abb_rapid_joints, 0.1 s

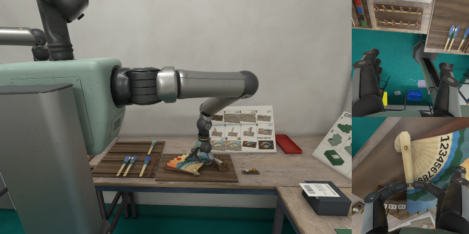R joints 84 73 -118 106 -55 -10 63, 407 -421 35, 3 4 -100, 54 84 5, 9, tips 0 -15 129, 23 94 137, 0 12 131, -23 89 139. L joints 161 55 -143 119 -84 35 -132, 418 358 416, -1 0 -100, 0 -100 0, 126, tips 0 76 145, 23 -74 147, 0 -74 147, -23 -74 147. Torso joints 825. Base. Camera -510 -392 632, 94 11 -33, 10 -99 -5
T_ROB_R: MoveAbsJ [83.6,73.3,-117.6,106.0,-54.9,-9.7,62.7], vmax, fine, tool0;
T_ROB_R: g_MoveTo 9.0;
T_ROB_R: Set_thumb [0.0,-15.0,128.9];
T_ROB_R: Set_index [23.0,93.6,136.8];
T_ROB_R: Set_middle [0.0,11.7,130.9];
T_ROB_R: Set_ring [-23.0,88.9,139.0];
T_ROB_L: MoveAbsJ [160.6,54.9,-143.2,119.2,-83.5,35.1,-131.7], vmax, fine, tool0;
T_ROB_L: g_MoveTo 126.1;
T_ROB_L: Set_thumb [0.0,75.7,144.9];
T_ROB_L: Set_index [23.0,-74.1,146.5];
T_ROB_L: Set_middle [0.0,-74.1,146.5];
T_ROB_L: Set_ring [-23.0,-74.1,146.5];
Set_torso [824.5];
Set_base [0.0,0.0,0.0];

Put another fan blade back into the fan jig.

T_ROB_R: MoveAbsJ [83.2,73.1,-117.7,105.8,-54.4,-9.9,62.6], vmax, fine, tool0;
T_ROB_R: g_MoveTo 0.0;
T_ROB_R: Set_thumb [0.0,-12.1,127.3];
T_ROB_R: Set_index [23.0,95.8,135.2];
T_ROB_R: Set_middle [0.0,8.1,128.3];
T_ROB_R: Set_ring [-23.0,88.6,139.2];
Set_base [0.1,0.0,0.0];
